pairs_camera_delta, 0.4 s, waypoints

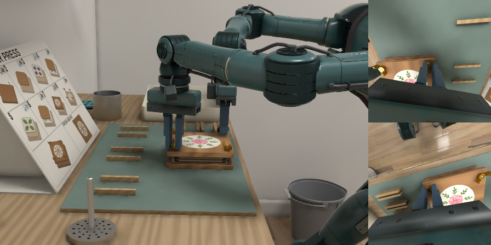R 99 15 1144, -3 96 28, -5 28 -96, 12. L -24 45 1028, -2 96 28, -96 -10 28, 12. Base. Camera 392, 2 -96 -27

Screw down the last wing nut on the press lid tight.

R: position x=-1 y=+0 z=+0 rotation rx=-1.5 ry=+52.7 rz=+15.0 grip=-12 | L: position x=+1 y=+0 z=+0 rotation rx=-1.3 ry=+52.8 rz=+15.0 grip=-12 | base forward=+0 left=+0 turn_left=+0.0
